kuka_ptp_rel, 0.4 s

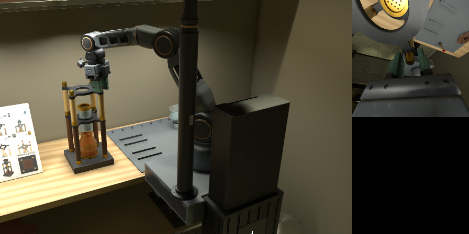R joints -32 23 80 0 85 0, 455 248 355, -11 -7 -99, 53 -85 0, 33. Torso joints 588. Base. Camera -929 735 880, 78 -47 -41, -51 -86 2

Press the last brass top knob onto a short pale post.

PTP_REL {A1 -0.08, A2 -3.63, A3 1.70, A4 -0.37, A5 -3.75, A6 0.15}
